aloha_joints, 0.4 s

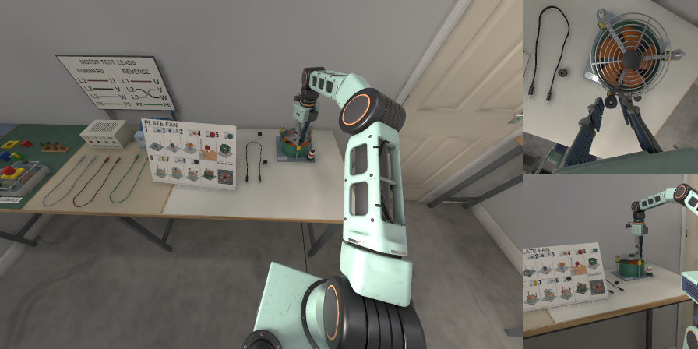R joints -4 62 29 49 -27 75 151, 671 181 153, -1 0 -100, 82 -57 -1, 34. Torso joints 443. Base. Camera -8 158 710, 59 19 -79, 30 -95 0
[-0.071, 1.082, 0.513, 0.856, -0.464, 1.309, 2.642, 0.25, 0.443, 0.000, 0.000, 0.000]

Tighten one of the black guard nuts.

[-0.011, 1.104, 0.664, 0.880, -0.607, 1.319, 1.742, 0.25, 0.442, 0.000, 0.000, 0.000]
